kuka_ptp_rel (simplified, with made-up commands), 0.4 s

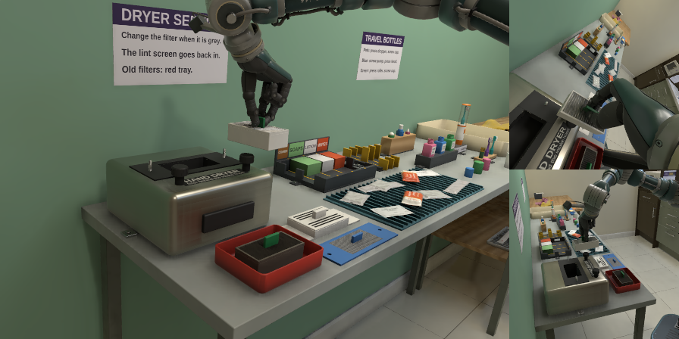R joints 124 42 -138 74 -83 106 -40, 545 -408 218, -2 -2 -100, -54 -84 3, 1, tips 16 37 124, 24 53 126, 7 53 124, -10 43 56, -22 41 51. Torso joints 706. Base. Camera 404 398 372, 17 -94 -30, -98 -20 8

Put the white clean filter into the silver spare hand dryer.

PTP_REL {A1 -3.78, A2 4.20, A3 10.09, A4 4.65, A5 -17.85, A6 -13.24, A7 -29.76}
GRIP(0.0)
